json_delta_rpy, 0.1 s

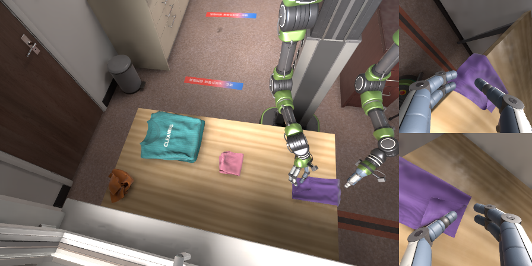R 582 -59 845, 70 1 -72, 45 -78 43, 30, tips 0 -24 145, 12 23 147, -12 23 146. L 544 179 842, 42 -22 -88, 64 -62 46, 32, tips 0 25 146, 12 -24 147, -12 -24 146. Base. Camera 943 -348 2022, -41 -20 -89, -22 97 -11

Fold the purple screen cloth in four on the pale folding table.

{"right": {"position": {"x": -4.2, "y": -5.7, "z": 6.4}, "rotation": {"roll": 1.2, "pitch": 0.4, "yaw": -1.1}}, "left": {"position": {"x": -2.7, "y": 4.6, "z": 3.4}, "rotation": {"roll": -1.1, "pitch": -0.2, "yaw": -0.9}}}
